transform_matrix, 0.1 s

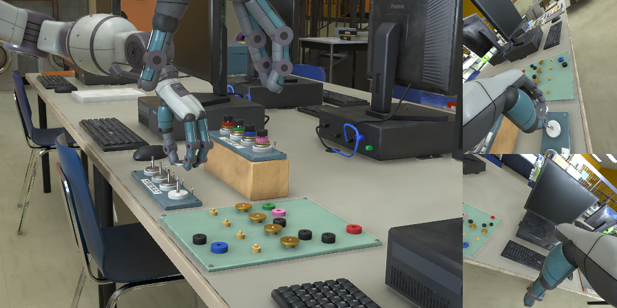R 585 -420 342, 0 0 -100, 100 0 0, 119, tips 21 -14 152, 30 130 154, 6 130 155. L 625 179 98, 1 1 -100, -62 78 0, 31, tips 21 -31 153, 34 -83 155, 9 -82 154. Base. Camera 459 -1159 428, 19 95 -23, 98 -20 1
right matrix: 0.000 1.000 0.000 0.585 1.000 0.000 0.002 -0.420 0.002 0.000 -1.000 0.342; gripper: 0.119; thumb: 0.021 -0.014 0.152; index: 0.030 0.130 0.154; middle: 0.006 0.130 0.155
left matrix: -0.781 -0.625 0.012 0.625 -0.625 0.781 0.006 0.179 -0.014 -0.003 -1.000 0.098; gripper: 0.031; thumb: 0.021 -0.031 0.153; index: 0.034 -0.083 0.155; middle: 0.009 -0.082 0.154
base: 0.000 0.000 0.000

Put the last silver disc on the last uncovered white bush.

right matrix: 0.001 1.000 -0.001 0.585 1.000 -0.001 0.000 -0.420 0.000 -0.001 -1.000 0.342
left matrix: -0.781 -0.625 0.007 0.619 -0.625 0.781 0.009 0.200 -0.011 0.003 -1.000 0.098; gripper: 0.016; thumb: 0.022 -0.038 0.152; index: 0.033 -0.079 0.154; middle: 0.009 -0.078 0.154
